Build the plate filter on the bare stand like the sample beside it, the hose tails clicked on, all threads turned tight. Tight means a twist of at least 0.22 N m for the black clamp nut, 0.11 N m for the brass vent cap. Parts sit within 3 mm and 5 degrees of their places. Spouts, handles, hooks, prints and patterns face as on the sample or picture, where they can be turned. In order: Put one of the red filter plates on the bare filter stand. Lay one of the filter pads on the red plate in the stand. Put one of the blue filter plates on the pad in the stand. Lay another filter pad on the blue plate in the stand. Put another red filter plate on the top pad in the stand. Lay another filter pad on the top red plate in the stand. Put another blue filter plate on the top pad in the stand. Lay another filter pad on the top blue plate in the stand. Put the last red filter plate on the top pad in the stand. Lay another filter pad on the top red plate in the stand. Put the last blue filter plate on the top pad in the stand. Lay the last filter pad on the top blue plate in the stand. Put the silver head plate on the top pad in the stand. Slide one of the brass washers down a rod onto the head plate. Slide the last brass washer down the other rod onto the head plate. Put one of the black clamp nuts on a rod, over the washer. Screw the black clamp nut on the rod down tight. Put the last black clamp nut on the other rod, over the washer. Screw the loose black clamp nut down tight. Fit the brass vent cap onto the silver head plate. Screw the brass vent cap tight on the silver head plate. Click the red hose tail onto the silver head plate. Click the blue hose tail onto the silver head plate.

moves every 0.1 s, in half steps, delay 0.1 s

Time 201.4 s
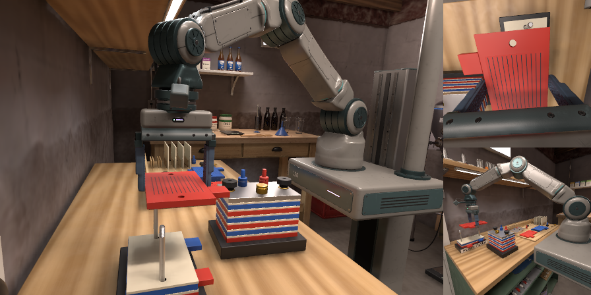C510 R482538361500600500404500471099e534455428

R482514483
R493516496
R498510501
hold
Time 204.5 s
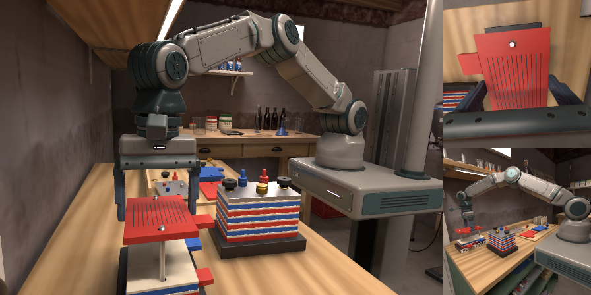C510 R478547356500600500404500471099e530465422

hold
R500504502
R500504502
R500506500
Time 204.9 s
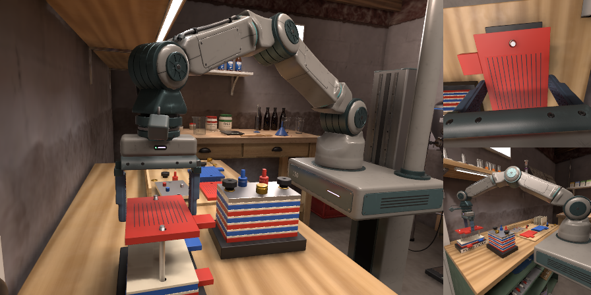C510 R478548356500600500404500470099e530465422

R500504500
hold
hold
hold
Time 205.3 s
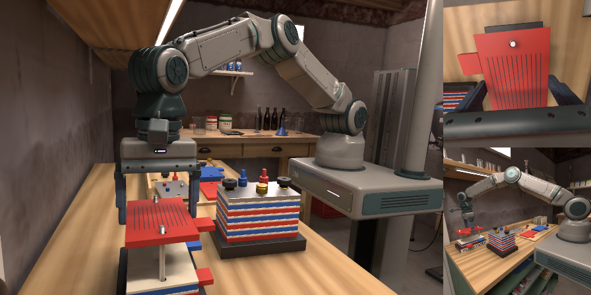C510 R478549356500600500404500470099e530465422

R500514500
R502528500
R502548500
R500554500
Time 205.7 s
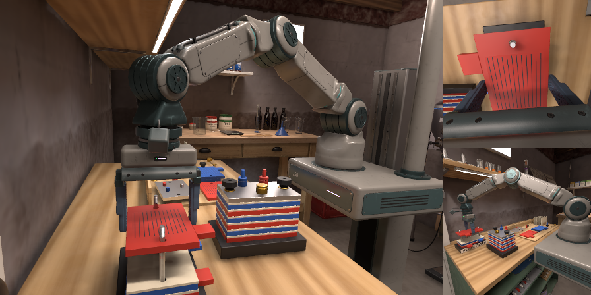C510 R478553356500600500404500471099e529466422

R500554500
R500544500
R500528502
R501516502
